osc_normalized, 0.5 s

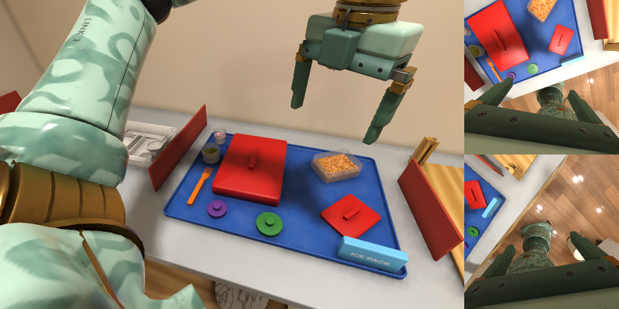R 383 -152 293, 0 0 -100, 0 -100 0, 110. L 434 200 294, 0 0 -100, 0 -100 0, 110. Base. Head 52 40. Camera 145 67 460, 48 60 -64, 78 -62 0

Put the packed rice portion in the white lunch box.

[0.000, 0.000, 0.000, 0.000, 0.000, 0.000, -1.00, 0.294, 0.065, -0.267, -0.001, 0.007, -0.134, -1.00, 0.000, 0.000, 0.000, 0.000, 0.000]
